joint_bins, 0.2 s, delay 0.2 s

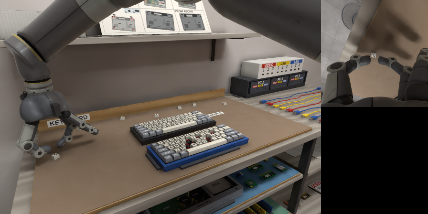R joints -9 57 8 59 -31 74 81, 771 161 42, 5 -2 -100, 11 -99 3, 17, tips 0 -22 158, 30 122 160, 0 19 160, -30 122 159. Torso joints 686. Base. Camera 203 349 352, 61 -71 -35, -76 -65 -2

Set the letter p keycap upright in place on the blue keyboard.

128 130 128 129 129 125 129 28 128 128 128 128 128 128 128 128 128 128 128 128 128 128 128 128
